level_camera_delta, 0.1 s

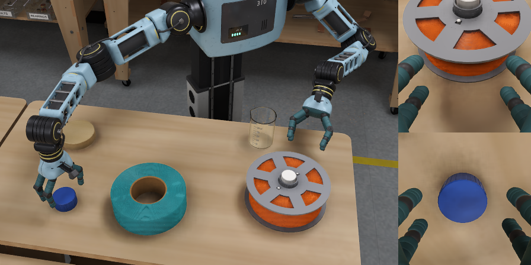R -382 1020 873, 0 100 0, -61 0 -79, 83, tips 19 -50 131, 19 49 131, -19 50 131, -19 -50 131. L 307 988 1029, -35 55 -76, -90 1 43, 80, tips 19 48 131, 19 -48 131, -19 -48 131, -19 48 131. Base. Camera 1089, 0 68 73, 100 1 0

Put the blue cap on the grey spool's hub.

R502500501t500500500i500500500m500500500r500500500 L502500501500500500501t500500500i500499500m500500500r500501500 B500500500
